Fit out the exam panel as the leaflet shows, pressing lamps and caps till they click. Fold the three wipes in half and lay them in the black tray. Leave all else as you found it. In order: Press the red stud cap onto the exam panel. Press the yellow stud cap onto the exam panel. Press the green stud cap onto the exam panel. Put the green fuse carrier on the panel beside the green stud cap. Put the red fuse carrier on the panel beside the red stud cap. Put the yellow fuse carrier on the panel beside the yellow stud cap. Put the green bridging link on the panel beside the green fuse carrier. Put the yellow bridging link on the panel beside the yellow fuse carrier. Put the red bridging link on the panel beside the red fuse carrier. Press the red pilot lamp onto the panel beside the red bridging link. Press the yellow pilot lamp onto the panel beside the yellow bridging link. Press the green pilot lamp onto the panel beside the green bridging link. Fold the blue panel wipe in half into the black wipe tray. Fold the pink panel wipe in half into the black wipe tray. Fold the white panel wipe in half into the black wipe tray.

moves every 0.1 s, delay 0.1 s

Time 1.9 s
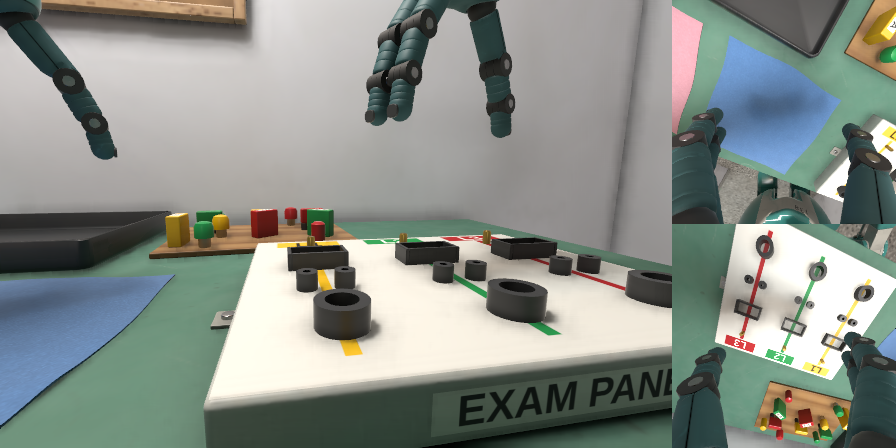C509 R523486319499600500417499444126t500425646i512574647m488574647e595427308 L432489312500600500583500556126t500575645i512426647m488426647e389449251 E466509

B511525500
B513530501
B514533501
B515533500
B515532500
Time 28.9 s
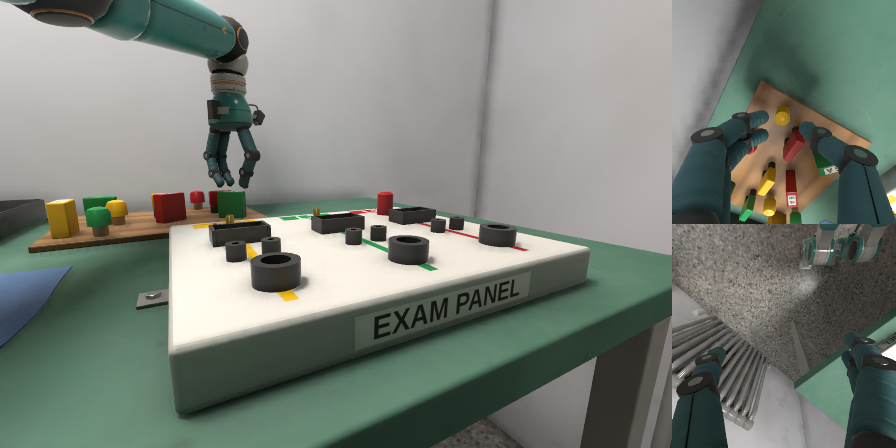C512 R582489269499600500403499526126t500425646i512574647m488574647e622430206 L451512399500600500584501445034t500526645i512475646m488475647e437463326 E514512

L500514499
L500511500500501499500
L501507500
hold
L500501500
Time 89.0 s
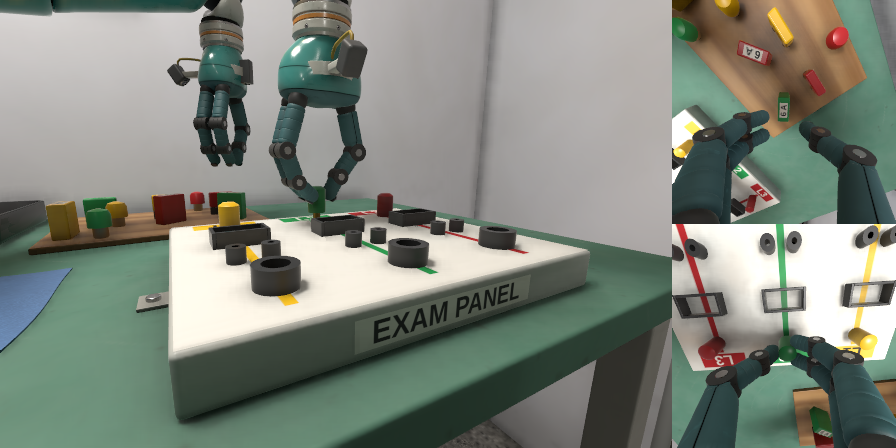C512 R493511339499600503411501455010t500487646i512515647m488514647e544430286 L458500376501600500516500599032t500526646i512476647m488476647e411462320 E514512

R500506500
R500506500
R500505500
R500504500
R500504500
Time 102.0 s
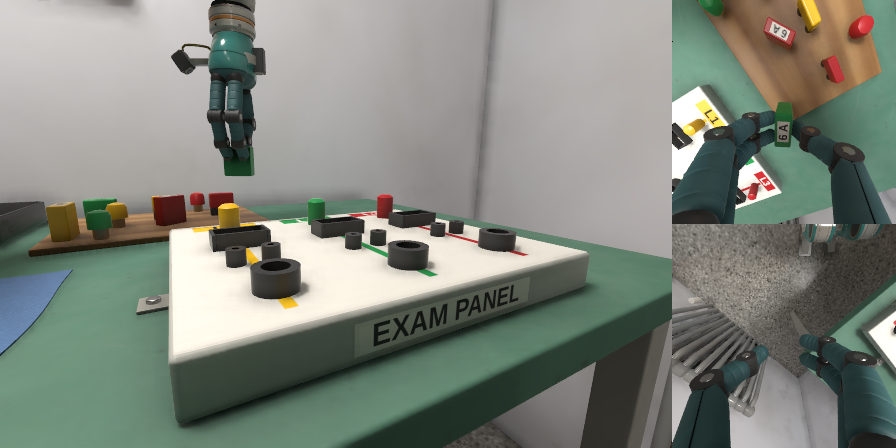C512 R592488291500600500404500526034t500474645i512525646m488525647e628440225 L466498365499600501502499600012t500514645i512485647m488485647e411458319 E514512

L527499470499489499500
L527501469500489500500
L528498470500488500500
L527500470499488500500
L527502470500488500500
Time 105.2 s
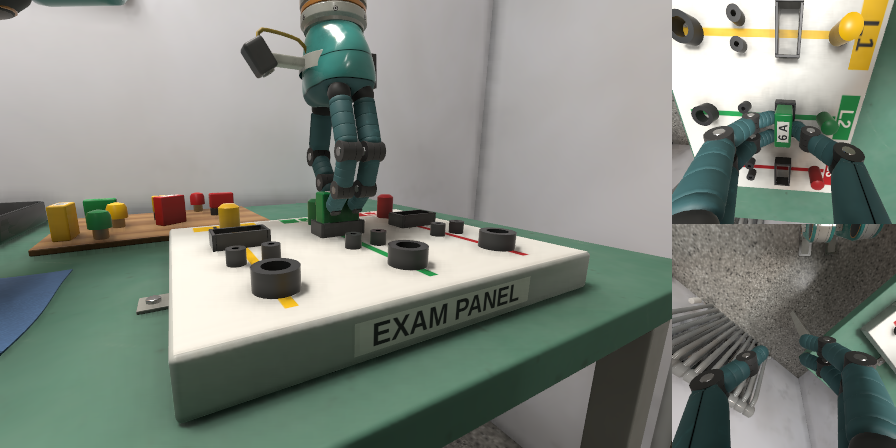C512 R592488291500600500403500526034t500474645i512525646m488525647e628440225 L499510328503600496456505590012t500514645i512485647m488485646e423461324 E514512

L500500500
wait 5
Li500514494
L500502500t500476488i500520491m500520491
L500505500i500521491
L500507500t500475487m500521491
L500508500
L500508500
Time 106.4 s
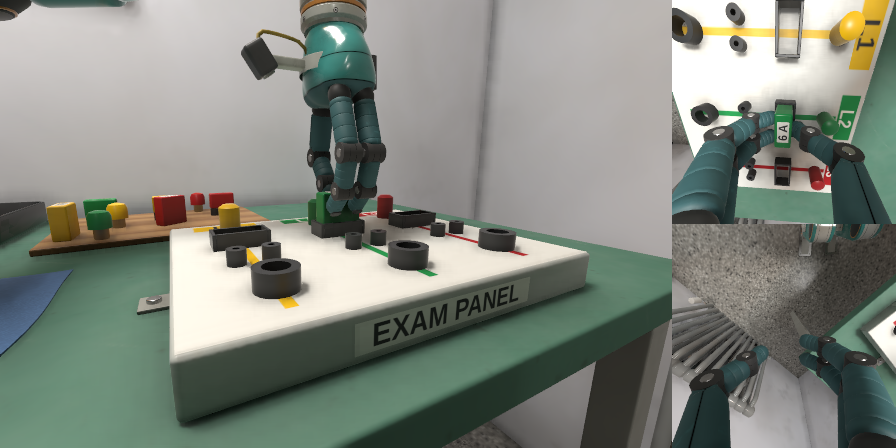C512 R592488291500600500403500526034t500474645i512525646m488525647e628440226 L499510328503600496456505590011t500514645i512485646m488485646e423461324 E514512

L500509500
hold
hold
hold
L500510499
hold
hold
L500500501500500500500
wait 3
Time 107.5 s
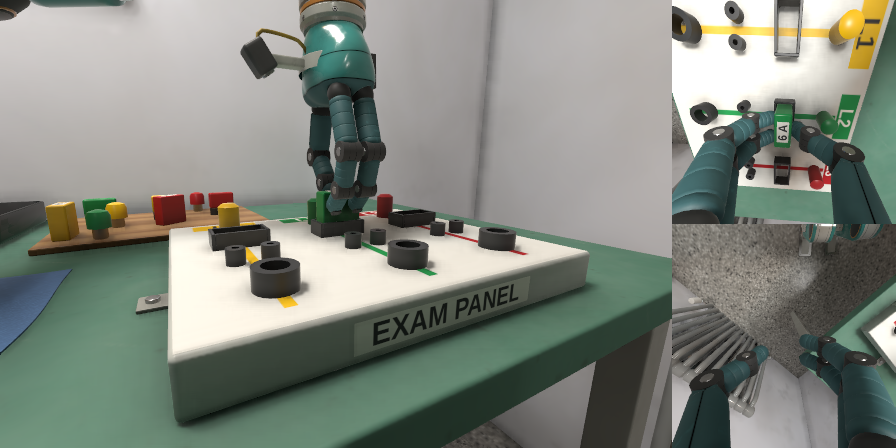C512 R592488291500600500403500526034t500474645i512525646m488525647e628440225 L499510328504600497456505590012t500514645i512485646m488485646e423461324 E514512

hold
L500500500
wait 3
Lt500483492i500513495m500514495
Lt500496498i500503499m500503499
Lt500501500i500499500m500499500
Lt500502500i500498500m500498500
Lt500503500i500497500m500497500
Lt500505500i500495500m500495500
Lt500507500i500494500m500494500
Li500496500m500496500
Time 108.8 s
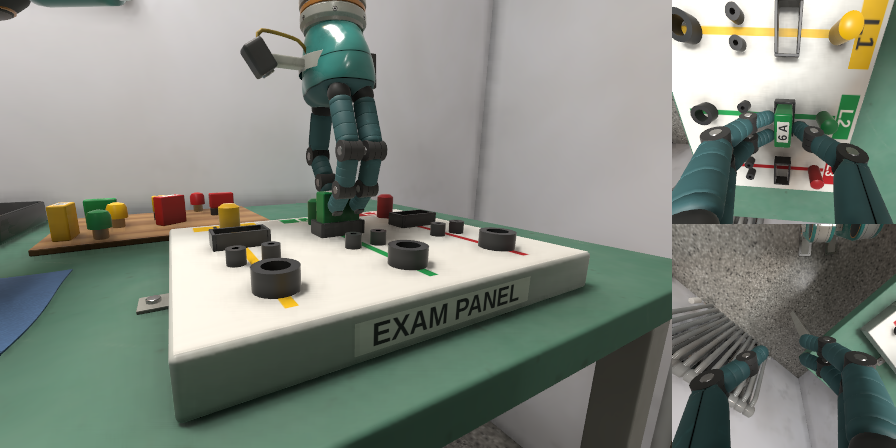C512 R592488291500600500403500526034t500474645i512525646m488525647e628440225 L499510328504600497456505590020t500518645i512481647m488481647e423461324 E514512

Lt500503500
hold
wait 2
L500503499
L500505499500500501500
L500496499501500502500
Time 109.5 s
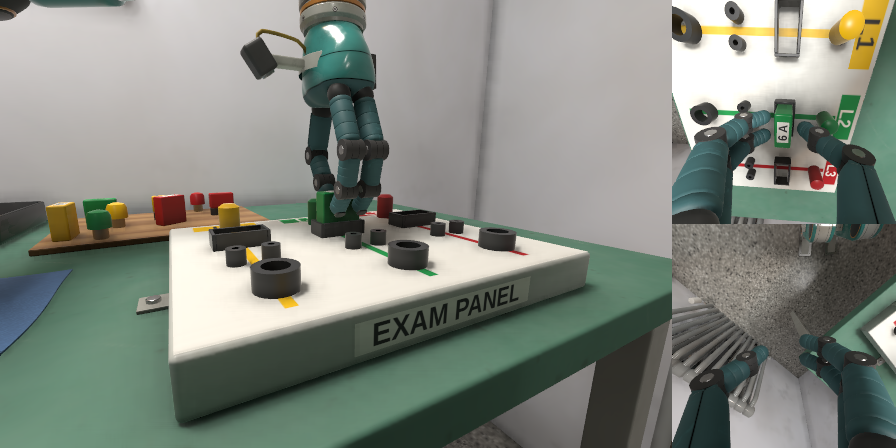C512 R592488291500600500403500526034t500474645i512525646m488525647e628440225 L499511328503600497456505590029t500523645i512477647m488478647e423462324 E514512

L498485501502500502500
L490480506502497502500
L479482513501494502500
L471489518501491501500
L466495521500489501500
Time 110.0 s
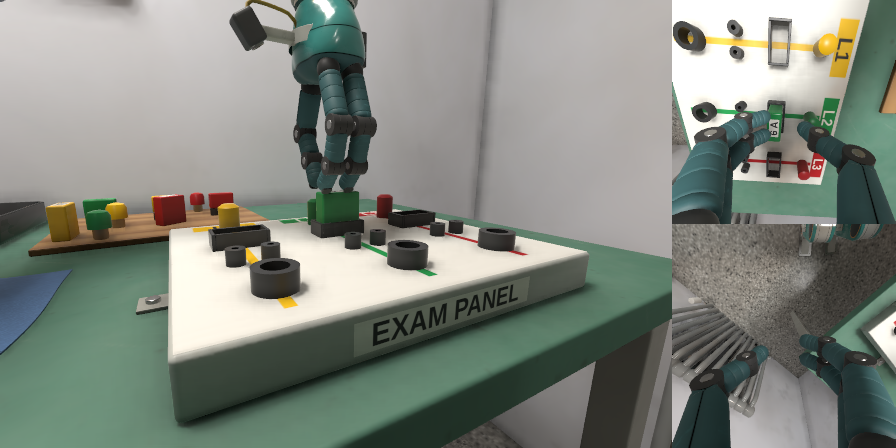C512 R592488291500600500403500526034t500474645i512525646m488525647e628440225 L493503332500600499451501587029t500523645i512477647m488478647e418457322 E514512

L464498522500489501500
L464499523500489500500
L464499523500488500500
L464499522500489500500
L465499522501489501500
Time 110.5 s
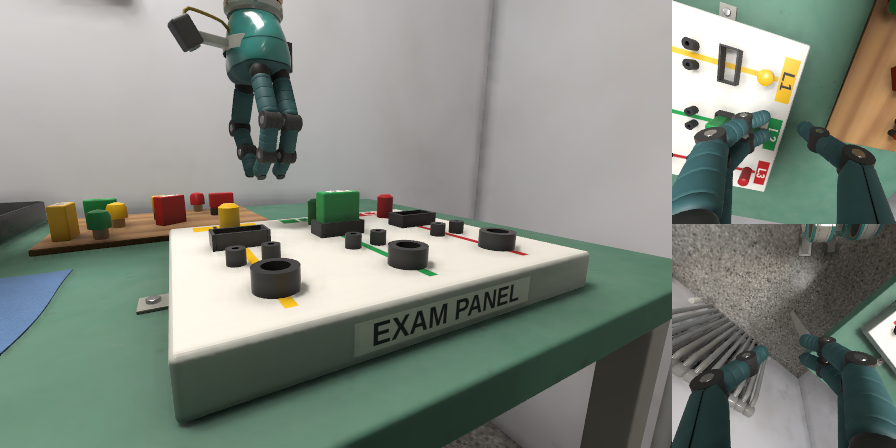C512 R592488291500600500403500526034t500474645i512525646m488525647e628440225 L473502344500600499433501574029t500523645i512477647m488478647e404457316 E514512

L465501522501489501500
L464501523500489500500
L464501523500489500500e486496490
L464502522500489501500
L465502522500489500500
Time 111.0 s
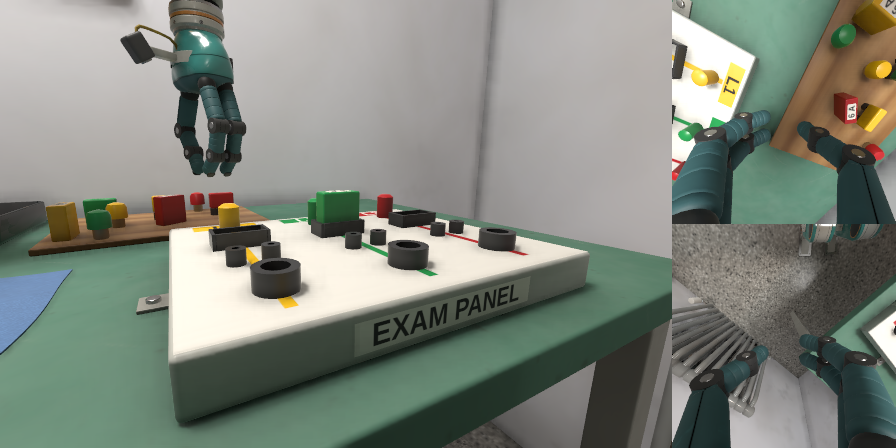C512 R592488291500600500403500526034t500474645i512525646m488525647e628440225 L453503357500600499419500559029t500523645i512477647m488478647e395456311 E514512

L467503521500489500500
L470505519501489501500
L478509514501493501500
L486512509500497500500
L493510504500499500500
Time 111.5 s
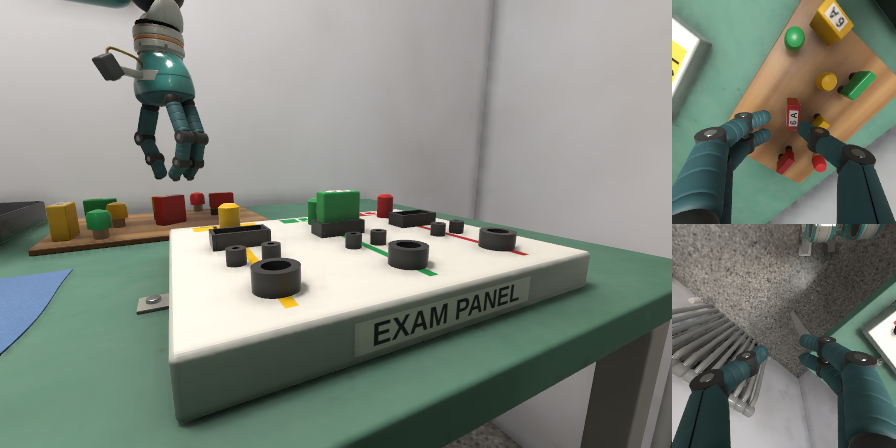C512 R592488291500600500403500526034t500474645i512525646m488525647e628440225 L439505366500600499410500544029t500523645i512477647m488478647e393457309 E514512

L497505501
L499502500
hold
hold
hold
L500504500500499500500
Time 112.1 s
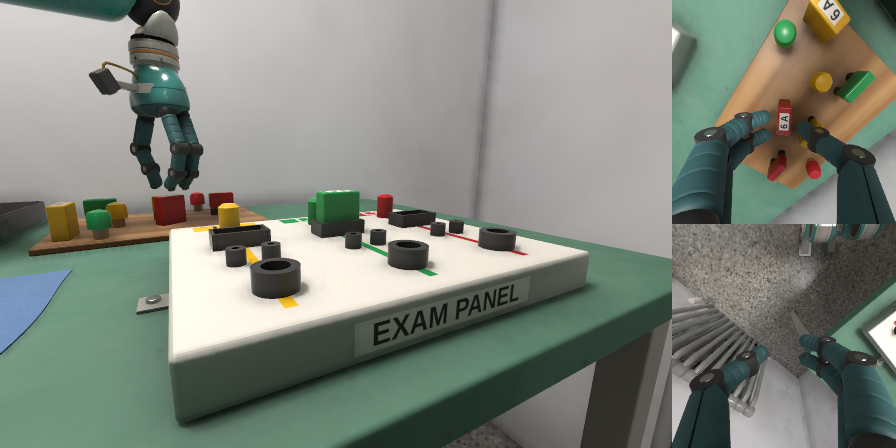C512 R592488291500600500403500526034t500474645i512525646m488525647e628440225 L437508368500600499410500544029t500523645i512477647m488478647e392458309 E514512

L501508501
L501512501501500500500
L501513501
L500512501
L500510501
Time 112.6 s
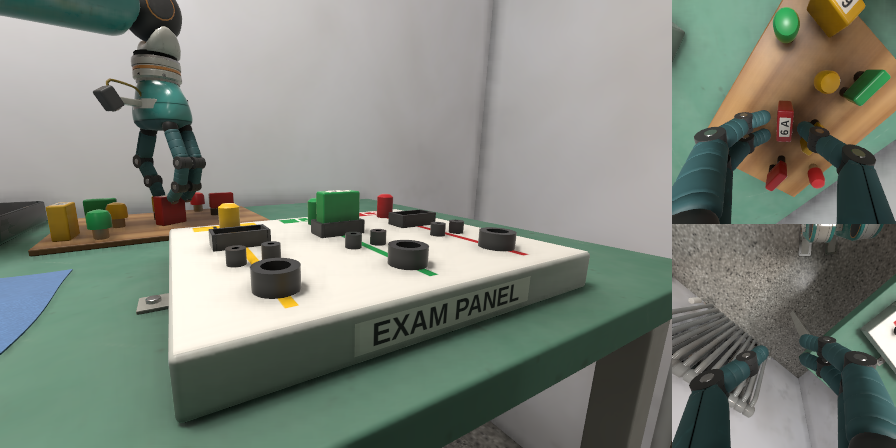C512 R592488291500600500403500526034t500474645i512525646m488525647e628440225 L437514368500600500410499543029t500523645i512477647m488478647e392460309 E514512

L500505500
hold
L500500500
hold
Lt500496500i500504500m500505500
Li500505500
Lt500496500i500505500m500505500
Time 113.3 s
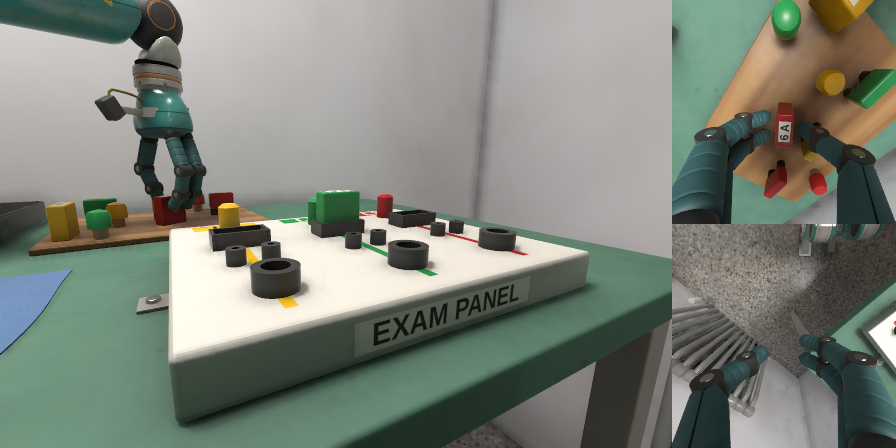C512 R592488291500600500403500526034t500474645i512525646m488525647e628440225 L437515368500600500410500543026t500522645i512479647m488479647e392461309 E514512

Lt500496500i500505500m500506500
Lt500496500i500505500m500506500
Lt500496500i500505500m500506500
Lt500501500i500505500m500501500
Lt500496499i500503499m500504499
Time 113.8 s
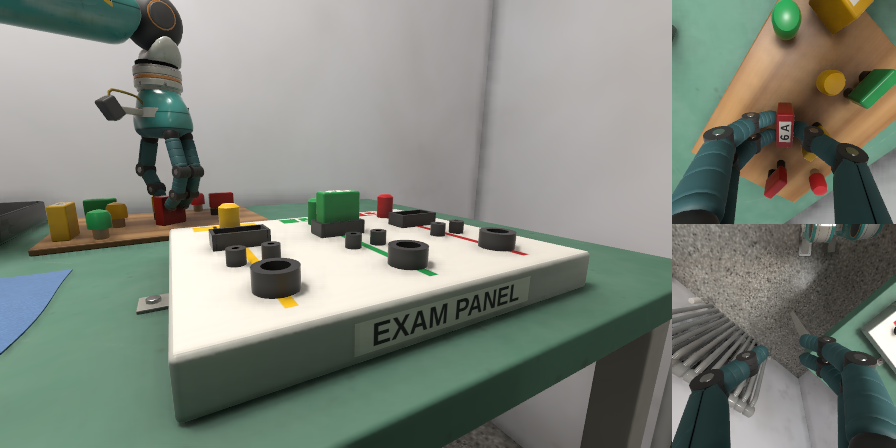C512 R592488291500600500403500526034t500474645i512525646m488525647e628440225 L437515368500600500410500543015t500518646i512485647m488486647e392461309 E514512

Lt500490496i500507497m500508496
Lt500483493i500510495m500513495
Lt500482492i500512495m500513494
Li500512495m500513495
hold
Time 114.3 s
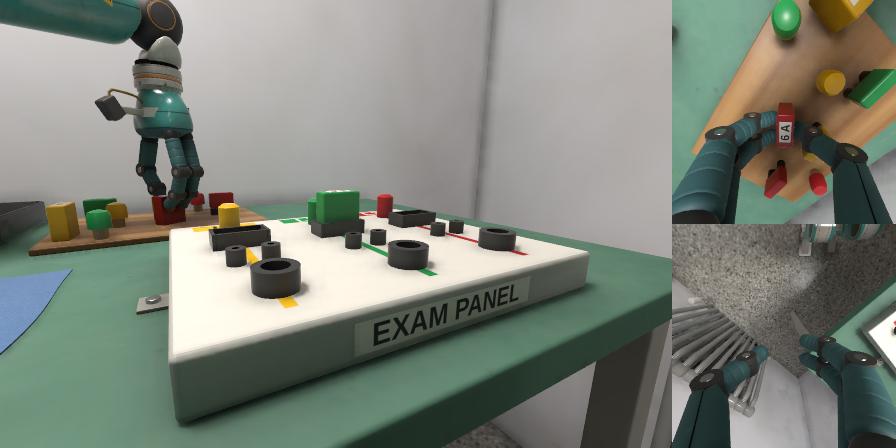C512 R592488291500600500403500526034t500474645i512525646m488525647e628440225 L437515368500600500410500543013t500516645i512486646m488487647e392461309 E514512

hold
L500499500
L500498500
L500494500
L500489500
L500482500500499499500
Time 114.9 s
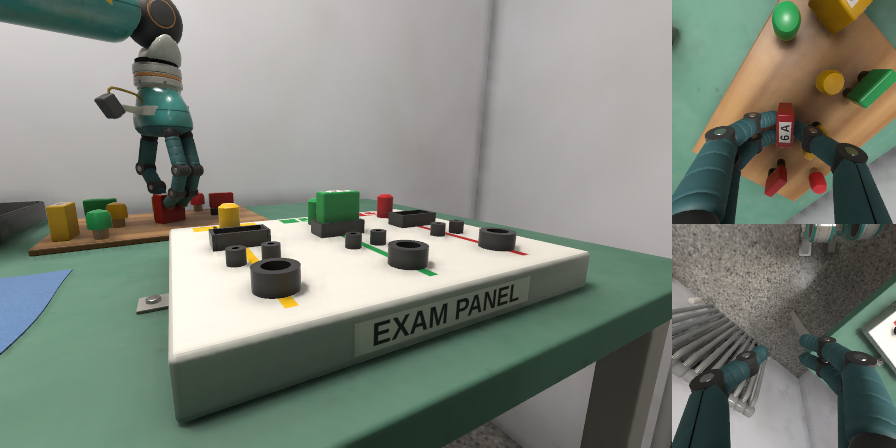C512 R592488291500600500403500526034t500474645i512525646m488525647e628440225 L437514368500600500410500543013t500516645i512486646m488487647e392460309 E514512

L500476500
L501470500
L505467499500501500500
L516473495500504500500
L527482491500507500500
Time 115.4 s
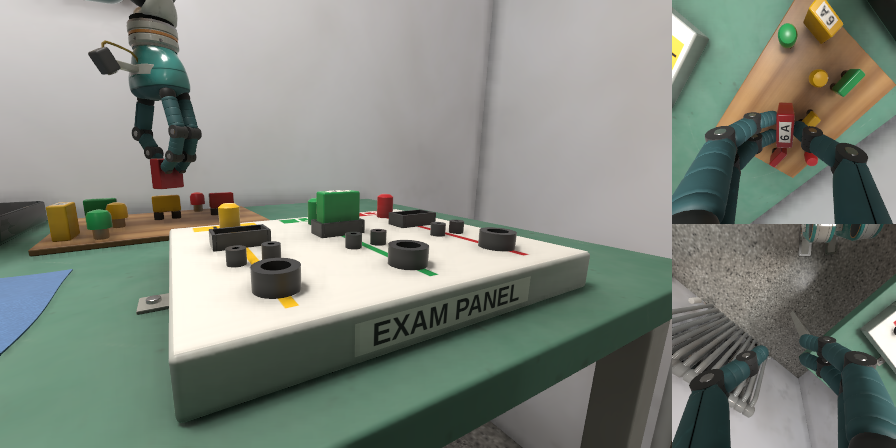C512 R592488291500600500403500526034t500474645i512525646m488525647e628440225 L439499368501600500410501543013t500516645i512486646m488487647e394456310 E514512

L534490488500508500500e513494508
L536496487500508500500
L537499487500508500500
L538499488500509500500
L538498488500509500500
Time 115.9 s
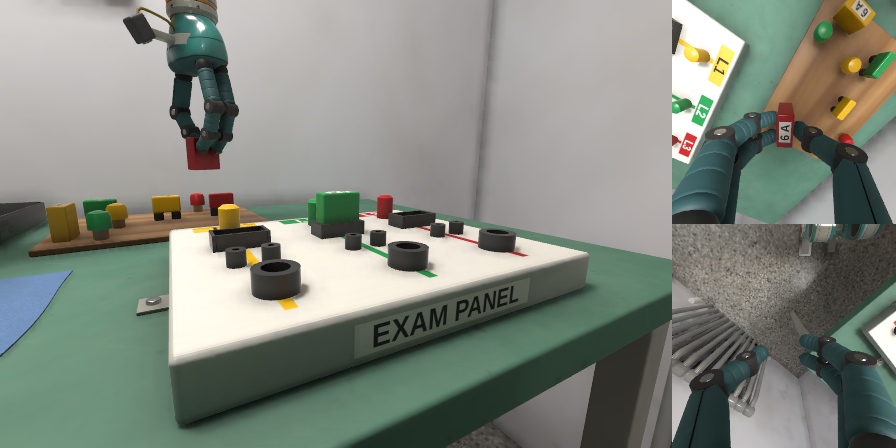C512 R592488291500600500403500526034t500474645i512525646m488525647e628440225 L458495361501600500418500557012t500516645i512486646m488487647e402455315 E514512

L537499487500508500500
L537499487500508500500
L537499488499509500500
L537500488499509499500
L537500488500508499500
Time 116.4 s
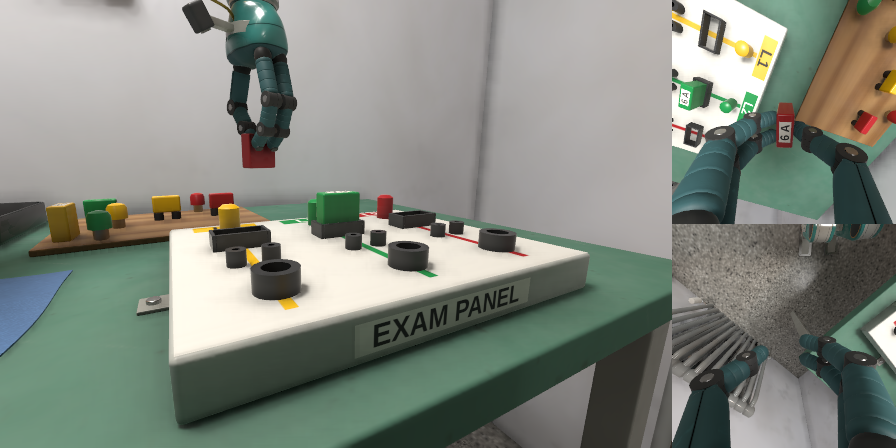C512 R592488291500600500403500526034t500474645i512525646m488525647e628440225 L476495354500600500427500568012t500516645i512486646m488487647e412455320 E514512

L537500487500508500500e526496507
L537501487500508500500
L538501488500508500500
L537501488500509499500
L537501488500509499500
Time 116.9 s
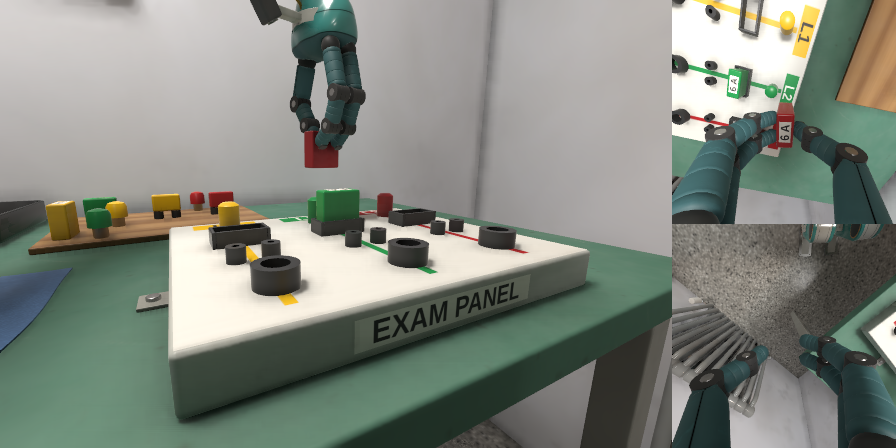C512 R592487291500600500404500526034t500474645i512525646m488525647e628440226 L499494347500600500440500580012t500516645i512486646m488487647e431454324 E514512

L537501487501508500500
L535504488501508500500
L531508490500508500500
L523514493500505500500
L514518495500503499500
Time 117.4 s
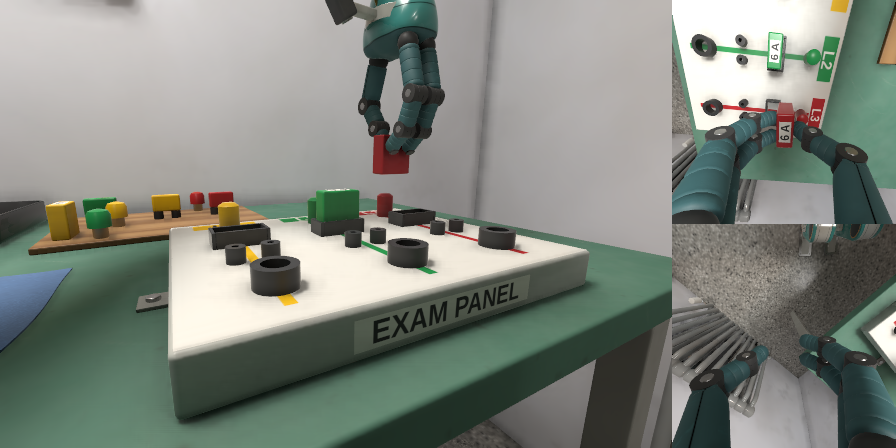C512 R592488291500600500404500526034t500474645i512525646m488525647e628440226 L517497340500600500453500588012t500516645i512486646m488487647e446455325 E514512

L507517497
L504512499
L502507499
hold
L500501500
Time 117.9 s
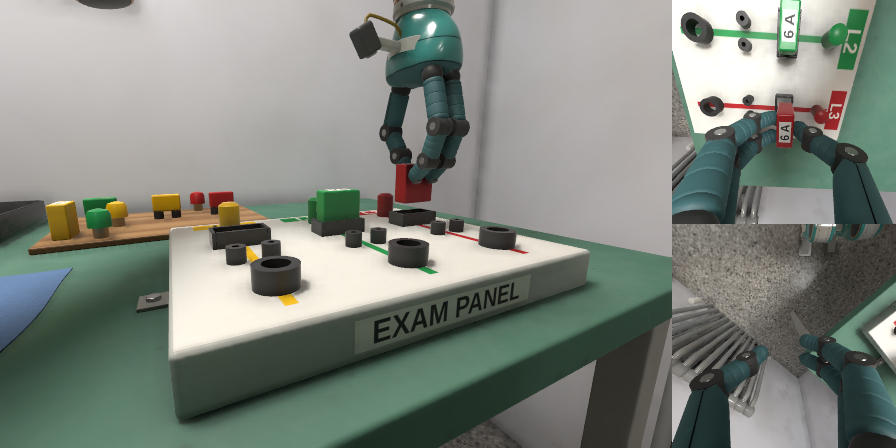C512 R592488291500600500403500526034t500474645i512525646m488525647e628440226 L520504339501600500454500589012t500516645i512486646m488487647e447458325 E514512

hold
hold
hold
L500500500500501501500
hold
L500501499500501500500
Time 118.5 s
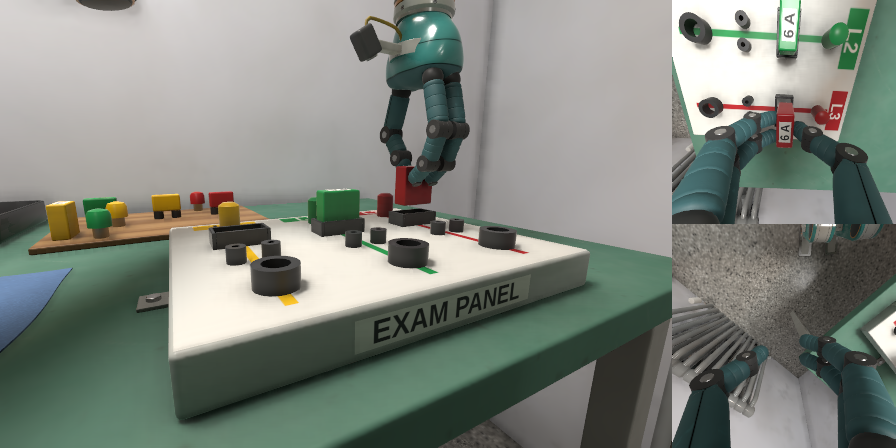C512 R592488291500600500404500526034t500474645i512525646m488525647e628440226 L520504339500600500455500589012t500516645i512486646m488487647e448458325 E514512

L499502499499502499500
L499503499499503500500
L499504499
L500505499500501500500
L500505500
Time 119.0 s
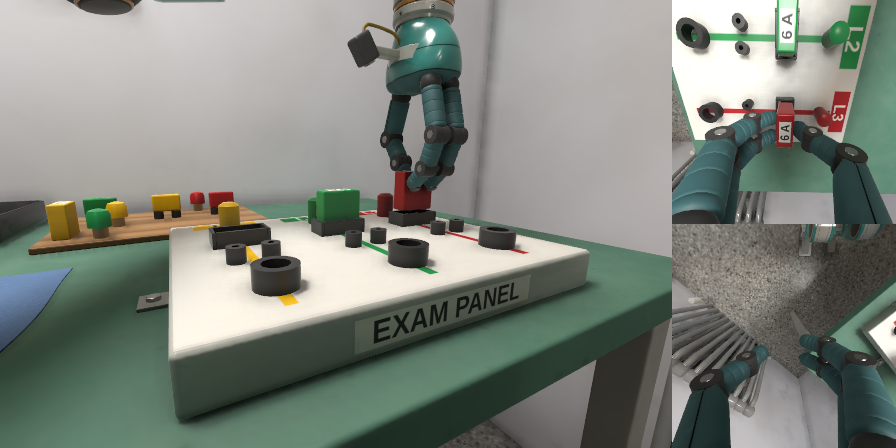C512 R592488291500600500404500526034t500474645i512525646m488525647e628440226 L520506338500600499458501591012t500516645i512486646m488487647e447459326 E514512

L500505500
L500505500
L500506500
L500506500
L500505500
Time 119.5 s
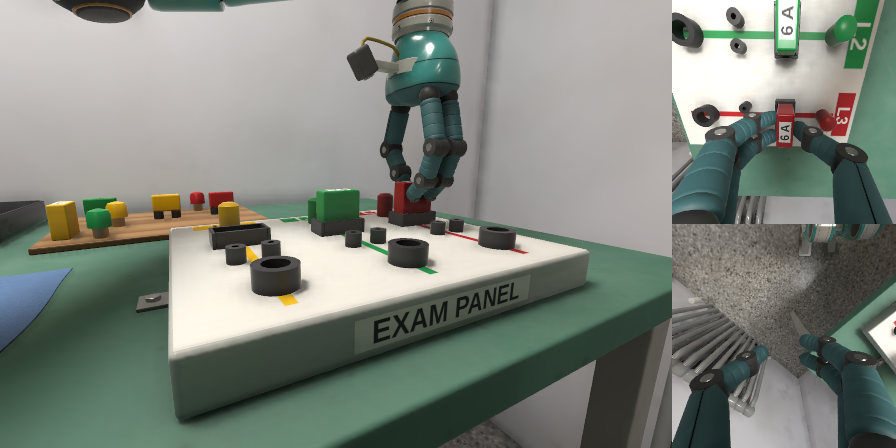C512 R592488291500600500403500526034t500474645i512525646m488525647e628440226 L520509338501600499458501591012t500516645i512486646m488487647e447461326 E514512

L500504500
L500503500
L500503500
hold
hold
L500500500
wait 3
Lt500490496i500507497m500508497
Lt500498500i500501500m500502500
Lt500501500i500499500m500499500
Lt500502500i500498500m500497500
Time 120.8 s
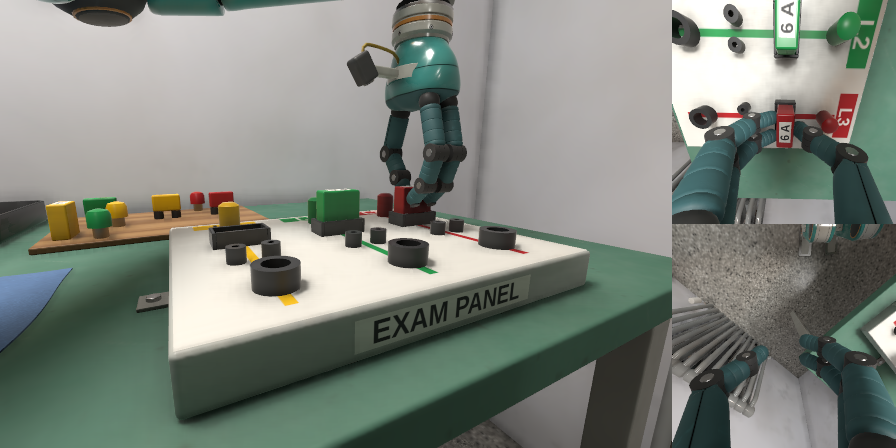C512 R592488291500600500403500526034t500474645i512525646m488525647e628440226 L520510338501600499458501591016t500518645i512485647m488485647e447461326 E514512

Lt500503500i500497500m500496500
Lt500505500i500494500m500493500
Lt500505500
Lt500502500
hold
hold
